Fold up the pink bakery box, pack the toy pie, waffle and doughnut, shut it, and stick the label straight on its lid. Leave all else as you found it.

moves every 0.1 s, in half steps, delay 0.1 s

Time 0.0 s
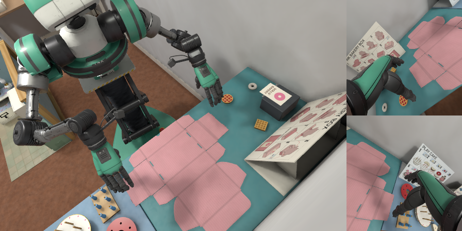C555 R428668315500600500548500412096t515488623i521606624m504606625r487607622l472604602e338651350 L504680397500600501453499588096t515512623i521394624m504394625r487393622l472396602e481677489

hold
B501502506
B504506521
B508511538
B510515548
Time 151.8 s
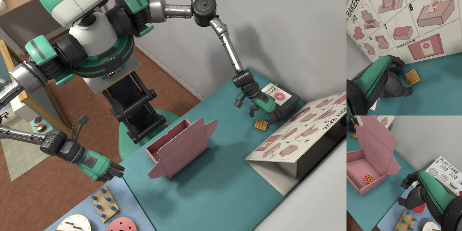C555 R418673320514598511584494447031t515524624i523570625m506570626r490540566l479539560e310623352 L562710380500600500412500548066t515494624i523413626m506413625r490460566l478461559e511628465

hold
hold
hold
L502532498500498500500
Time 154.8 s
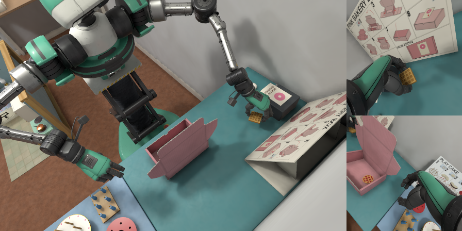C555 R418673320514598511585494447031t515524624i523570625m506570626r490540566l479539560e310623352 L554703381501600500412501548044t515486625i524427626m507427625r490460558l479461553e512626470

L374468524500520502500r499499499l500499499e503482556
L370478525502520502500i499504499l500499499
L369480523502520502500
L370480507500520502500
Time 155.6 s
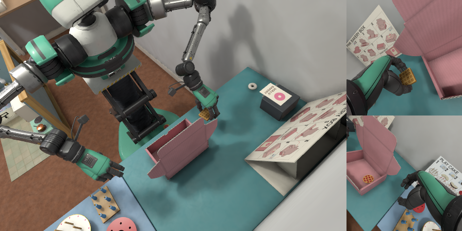C555 R418673320514598511585494447031t515524624i523570625m506570626r490540566l479539560e310623352 L501694381501600499428502570044t515486625i523427625m507427625r490458557l478459551e513620478

L395498418500514502500e477500392
L395500418500512500500e467504390
L399510424500512500500e459512395
L419546438498510500500e459528413
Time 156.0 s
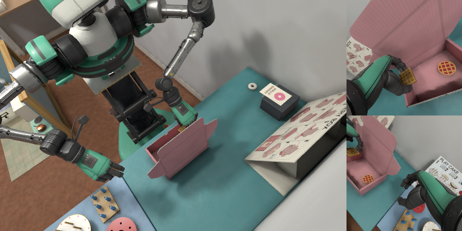C555 R418673320514598511585494447031t515524624i523570625m506570626r490540566l479539560e310623352 L478694363501600500435501576044t515486624i523427625m507427625r490458557l478459552e508620454

L444580458498506502500e465546439
L472560480
L494522497498502500500
L502502502
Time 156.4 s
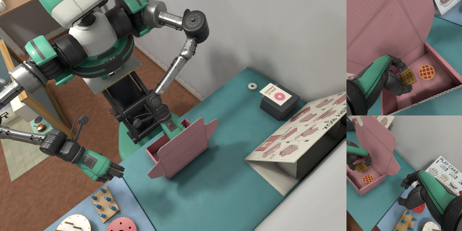C555 R418673319514598511585494447031t515524624i523570625m506570626r490540566l479539560e310623352 L468706355500600500438500579044t515486624i523427625m507427625r490458557l478459552e501627440

hold
hold
hold
L502500502
hold
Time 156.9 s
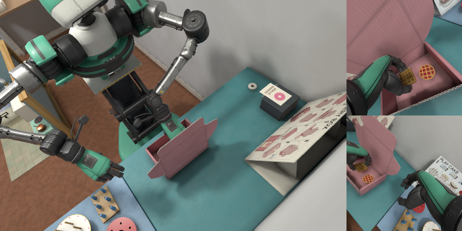C555 R418673320514598511585494447031t515524624i523570625m506570626r490540566l479539560e310623352 L468706355500600499439501579044t515486624i523427625m507427625r490458557l478459552e501627440

L502500502
hold
hold
L500498500
L500516500
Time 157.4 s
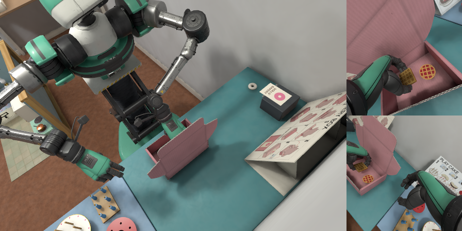C555 R418673320514598511585494447031t515524624i523570625m506570626r490540566l479539560e310623352 L468706355500600499439501579044t515486624i523427625m507427625r490458557l478459552e501627440

L500548500
L500564500
L500558500e491526491
L498538502
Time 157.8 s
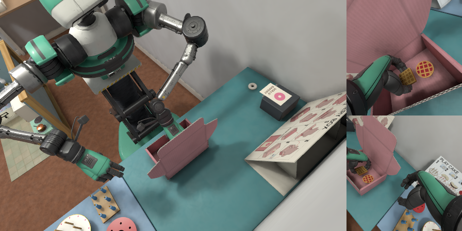C555 R418673320514598511585494447031t515524624i523570625m506570626r490540566l479539560e310623352 L468716355500600499439501579044t515486624i523427625m507427625r490458557l478459552e500632439

L498520502
L500506500
hold
hold
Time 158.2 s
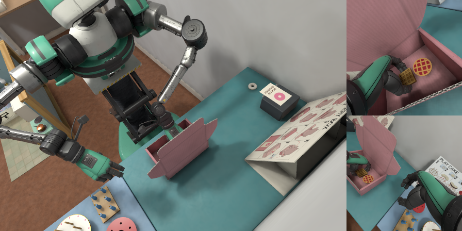C555 R418673320514598511585494447031t515524624i523570625m506570626r490540566l479539560e310623352 L468720355500600499439501579044t515486624i523427625m507427625r490458557l478459552e499634438

hold
L500500500t500496500i500502500m500502500
L500496500t500499500i500499500m500501500
L500482500t500501500m500499500
L500466500t500502500i500498500m500498500
L500446502t500502500i500498500m500497500
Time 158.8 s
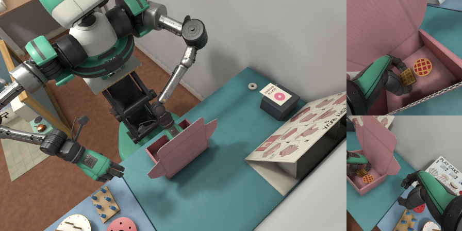C555 R418673320514598511585494447031t515524624i523570625m506570626r490540566l479539560e310623352 L468718355500600499439501579046t515487625i524426626m507427626r490458557l478459552e499634438

L504428506t500503500i500497500m500497500e513458513
L526412526500498500500t500506500i500490500m500490500r500502502l500500502e527446538
L555410554500496500500t500504500r500501504e542446573
L580436576502492500500t500501500l501502504e546462599
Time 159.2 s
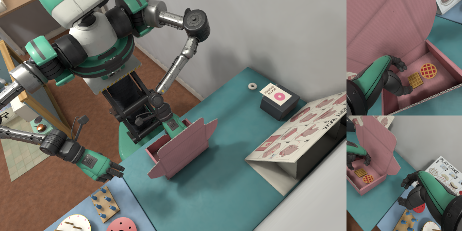C555 R418673319514598511585494447031t515524624i523570625m506570626r490540566l479539560e310623352 L470704358501600499438501579054t515491625i524422626m507422626r490458558l478459553e503626443

L597468586502488500500r500500502l501501503e541480613
L604492590502484500500r500500502l500500503e531490614
L604502592502484500500t500499500r500500502l500500502e522498617
L604504590500484500500r500500502e512504617
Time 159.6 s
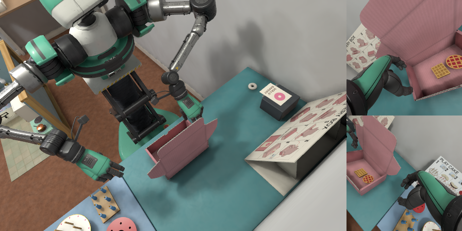C555 R418673320514598511585494447031t515524624i523570625m506570626r490540566l479539560e310623352 L490695375501600499432501573062t515492625i524415626m507415626r490459561l478460556e511620466

L606506592500484500500r500500502l501500501e502504618
L604510592502484500500r500500502l501500501
L604512592502484500500r500500502
L604514592502484500500l500501501
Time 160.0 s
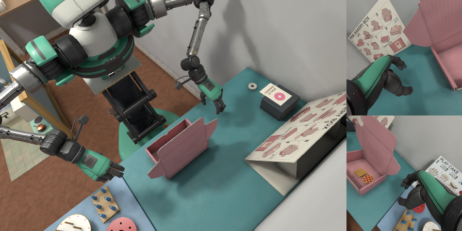C555 R418673320514598511585494447031t515524624i523570625m506570626r490540566l479539560e310623352 L512696395501600499424501564062t515492625i524415626m507415626r490459564l479460558e512621491

L604514590500484500500r500501501
L602514590500484498500
L602516590500484498500
L604520588500486500500
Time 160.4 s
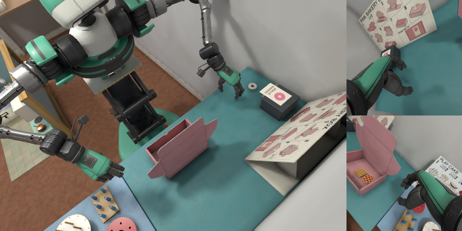C555 R418673320514598511585494447031t515524624i523570625m506570626r490540566l479539560e310623352 L534699415501600499417501555062t515492625i524415626m507415626r490460566l478461559e506625510

L605526584500486500500
L604542574500488500500
L595554560
L559538535502498498500
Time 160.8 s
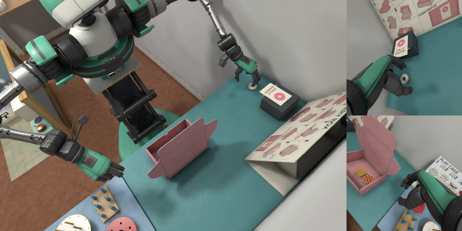C555 R418673320514598511585494447031t515524624i523570625m506570626r490540566l479539560e310623352 L556706433500600499411501546062t515492625i524415626m507415626r490460566l478461559e502626517

L521512512
L502500500500498498500
hold
hold
